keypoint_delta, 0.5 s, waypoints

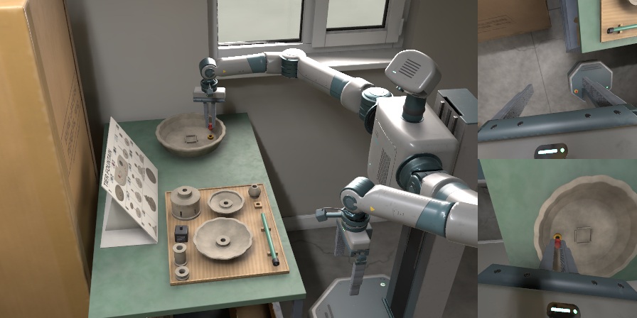R -117 1234 1991, 0 100 0, -100 0 6, 14. L 289 1087 1018, 0 100 0, -12 0 99, 128. Base. Camera 1321, 0 58 82, 100 0 0

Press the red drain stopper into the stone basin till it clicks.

R500533500486500501514500499 L500500500 B500500500
